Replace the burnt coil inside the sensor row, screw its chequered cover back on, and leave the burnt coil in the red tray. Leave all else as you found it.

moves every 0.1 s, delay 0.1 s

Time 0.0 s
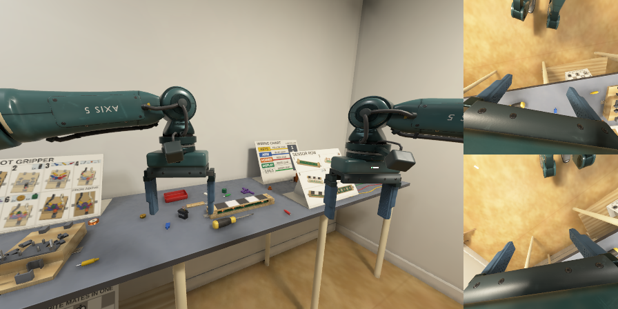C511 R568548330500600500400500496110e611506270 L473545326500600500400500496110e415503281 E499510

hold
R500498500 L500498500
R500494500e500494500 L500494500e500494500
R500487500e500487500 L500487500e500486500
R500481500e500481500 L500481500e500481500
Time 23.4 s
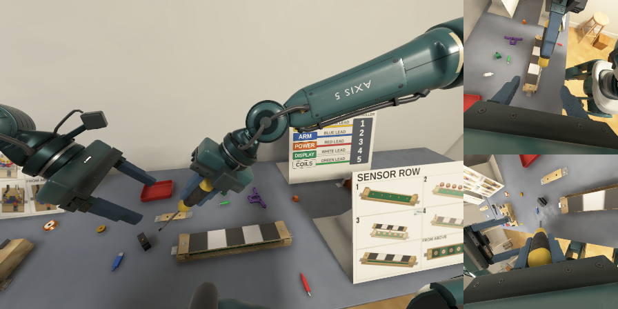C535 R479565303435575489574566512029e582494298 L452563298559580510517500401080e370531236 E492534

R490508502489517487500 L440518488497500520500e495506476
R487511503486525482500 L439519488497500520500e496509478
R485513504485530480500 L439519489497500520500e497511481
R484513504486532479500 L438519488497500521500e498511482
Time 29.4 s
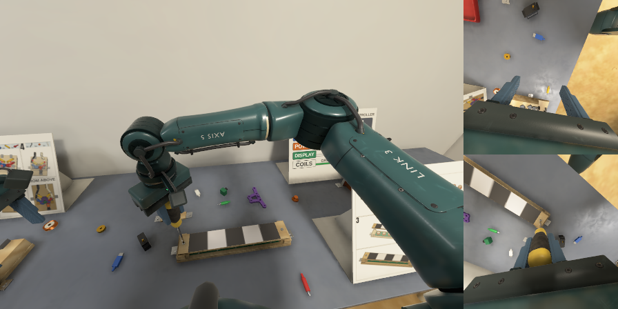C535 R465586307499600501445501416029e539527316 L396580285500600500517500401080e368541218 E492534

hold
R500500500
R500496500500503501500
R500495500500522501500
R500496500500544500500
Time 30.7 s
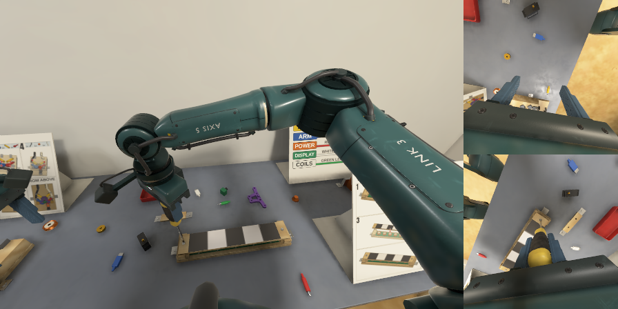C535 R465585307501600501422500563029e538519313 L396580285500600500517500401080e368541217 E492534

R500499500500556500500
R500500499500556500500
R500500500500557500500
R500500500501557500500e497485492
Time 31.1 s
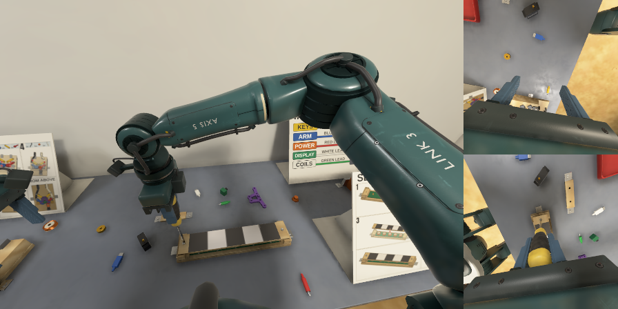C535 R465585306502600500494500600029e537514311 L396580285500600500517500401080e368541217 E492534

R500500500500557500500
R500499500500556500500
R500499500500557500500
R500500500500557500500e496483489
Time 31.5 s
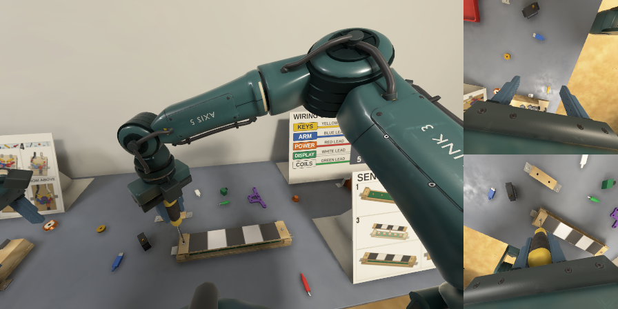C535 R465584307502600498569500572029e536508308 L396580285500600500517500401080e368541217 E492534

R500500499500557500500
R500499500500557500500
R500500500500556500500
R500500500500554500500
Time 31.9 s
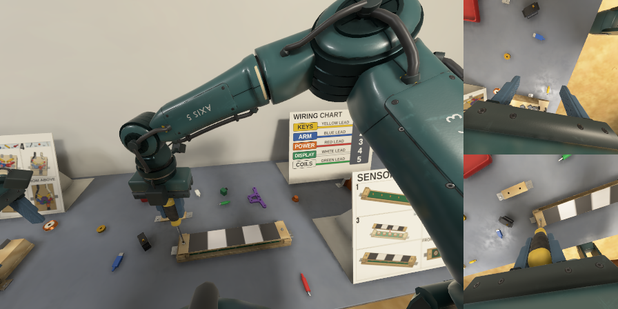C535 R465585307500600498600500496029e534501303 L396580285500600500517500401080e368541217 E492534

R500500500500543500500
R500500500500529500500
R500503500500515500500
R500506500500503500500
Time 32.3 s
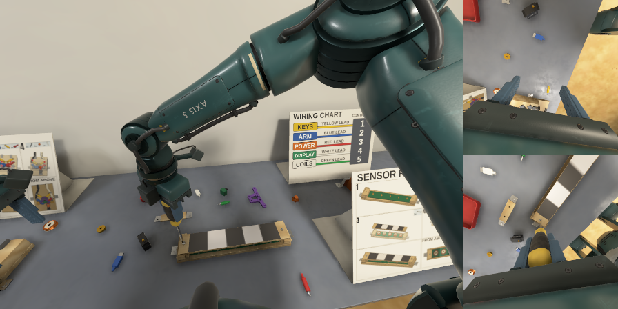C535 R465585306499600498582500443029e532496299 L396580285500600500517500401080e368541217 E492534

R500505500500485500500
R500503499500469500500
R500502499499456500500
R500502499499447499500
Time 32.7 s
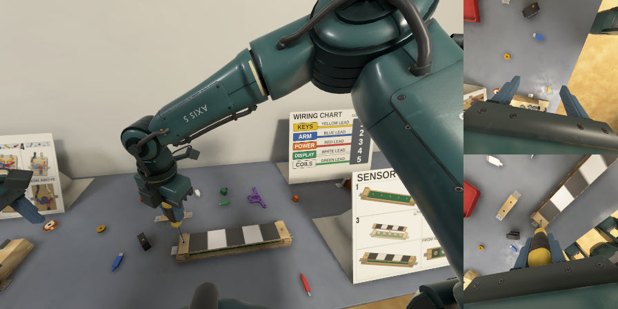C535 R465586307500600499595500469029e532498300 L396580285500600500517500401080e368541217 E492534

R501502499499443499500
R501502499499442500500
R502502500499442500500
R501502500499442499500e503516510
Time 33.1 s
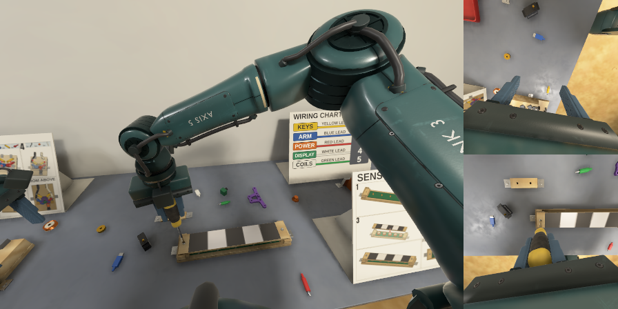C535 R465586307501600499582500557029e535507307 L396580285500600500517500401080e368541217 E492534

R501502500499442499500
R501502500499443499500
R502502500499443499500
R502502500499442499500
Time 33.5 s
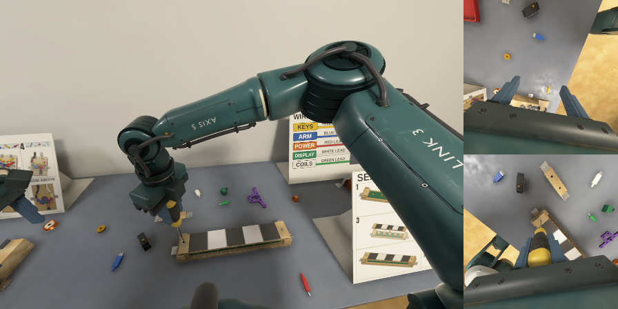C535 R465586307501600500514500599029e537513311 L396580285500600500517500401080e368541217 E492534

R501503500500442499500e502511505
R501503500500442499500
R501503500500442499500
R501503501500442499500
